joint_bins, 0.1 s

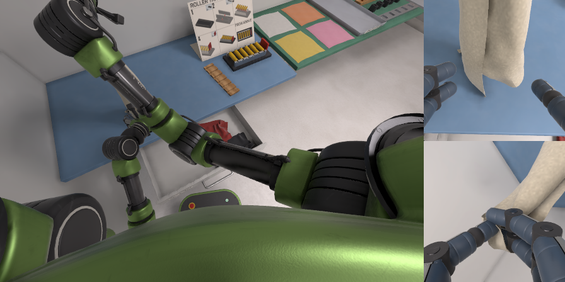R joints -50 52 93 -50 -68 -126, 638 262 1282, 72 38 -59, -69 30 -65, 0, tips 0 -3 142, 12 0 144, -12 2 145. L joints 3 -18 144 30 -66 86, 505 225 986, 81 26 -53, 31 -95 0, 79, tips 0 48 145, 12 -47 146, -12 -47 147. Torso joints 561. Base. Head -9 66. Camera 92 -7 1544, 40 -6 -91, -15 -99 0

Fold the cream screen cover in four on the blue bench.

129 131 123 128 130 129 0 128 128 128 128 128 128 128 128 128 124 127 126 123 132 131 137 128 123 128 128 131 128 128 130 128 128 128 128 128 128 128
